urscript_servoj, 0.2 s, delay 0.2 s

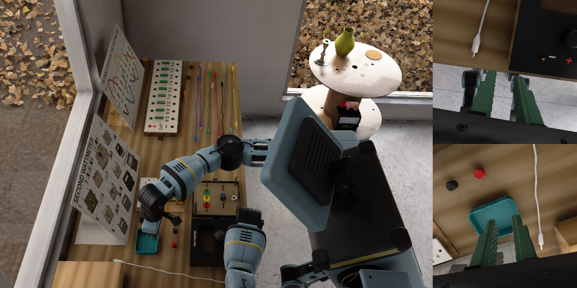R joints 119 9 -90 51 -90 88 -127, 656 -91 128, 2 1 -100, 19 98 1, 19. L joints 129 11 -100 115 -85 79 97, 361 -16 125, 0 0 -100, -11 -99 0, 23. Torso joints 370. Base. Camera 532 665 1420, -6 -67 -74, -100 4 4
servoj([2.0815, 0.1641, -1.5754, 0.8982, -1.5787, 1.5418, -2.2171]) # right
rq_move(210) # right
servoj([2.2476, 0.1863, -1.7395, 2.0063, -1.4860, 1.3793, 1.6881]) # left
rq_move(201) # left
set_torso([0.370])
set_base([0.000, 0.000, 0.0000])

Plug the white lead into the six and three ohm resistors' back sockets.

servoj([2.0818, 0.1703, -1.5749, 0.9077, -1.5786, 1.5411, -2.2139]) # right
servoj([2.2484, 0.1820, -1.7391, 2.0051, -1.4855, 1.3804, 1.6911]) # left
set_base([0.028, 0.043, -0.0234])
